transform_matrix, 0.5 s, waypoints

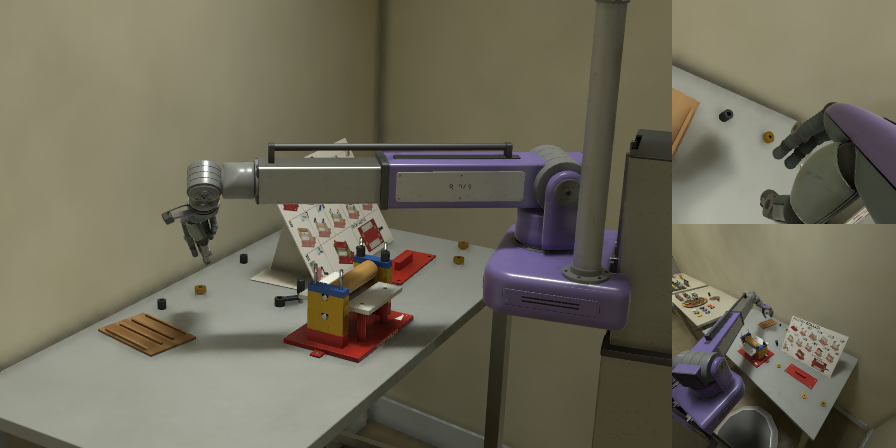R 746 204 1024, -14 -19 -97, 73 -68 3, 32, tips 15 24 122, 24 71 123, 6 71 123, -8 32 78, -18 32 70. Base. Camera -210 2055 1800, 32 -89 -32, -94 -34 1
matrix: 0.668 0.731 -0.142 0.746 0.707 -0.682 -0.189 0.204 -0.235 0.026 -0.972 1.024; gripper: 0.032; thumb: 0.015 0.024 0.122; index: 0.024 0.071 0.123; middle: 0.006 0.071 0.123; ring: -0.008 0.032 0.078; little: -0.018 0.032 0.070
base: 0.000 0.000 0.000

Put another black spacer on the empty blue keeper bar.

matrix: 0.668 0.731 -0.142 0.745 0.707 -0.682 -0.188 0.204 -0.234 0.026 -0.972 1.025; thumb: 0.015 0.025 0.122; middle: 0.006 0.070 0.122; ring: -0.009 0.031 0.077
base: 0.012 0.015 0.000
